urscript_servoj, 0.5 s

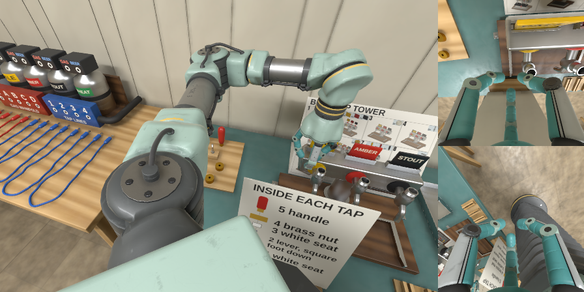R joints 116 54 -92 119 -110 123 31, 395 -259 371, 0 0 -100, -99 14 0, 24, tips 0 -20 147, 17 10 147, -17 10 146. L joints 87 63 -80 115 -129 120 -3, 432 332 245, 1 0 -100, 97 -24 1, 27, tips 0 22 146, 18 -10 146, -19 -11 146. Torso joints 387. Base. Head 67 44. Camera 58 76 665, 28 66 -70, 92 -40 0
servoj([2.0198, 0.9508, -1.6058, 2.0712, -1.9269, 2.1509, 0.5465]) # right
rq_move(213) # right
set_thumb([0.000, -0.020, 0.147]) # right
set_index([0.017, 0.010, 0.147]) # right
set_middle([-0.017, 0.010, 0.146]) # right
servoj([1.5192, 1.1035, -1.3915, 2.0056, -2.2526, 2.0865, -0.0531]) # left
rq_move(206) # left
set_thumb([0.000, 0.022, 0.146]) # left
set_index([0.018, -0.010, 0.146]) # left
set_middle([-0.019, -0.011, 0.146]) # left
set_torso([0.387])
set_base([0.000, 0.000, 0.0000])
set_head([1.1623, 0.7696])

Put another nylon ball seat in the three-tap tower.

servoj([2.0195, 0.9495, -1.6070, 2.0694, -1.9280, 2.1509, 0.5454]) # right
set_index([0.016, 0.010, 0.146]) # right
servoj([1.4035, 1.5110, -1.3952, 2.2194, -2.1987, 1.9244, -0.1521]) # left
set_index([0.019, -0.010, 0.146]) # left
set_middle([-0.019, -0.010, 0.146]) # left
set_base([0.000, 0.000, -0.0005])
set_head([1.1603, 0.7696])
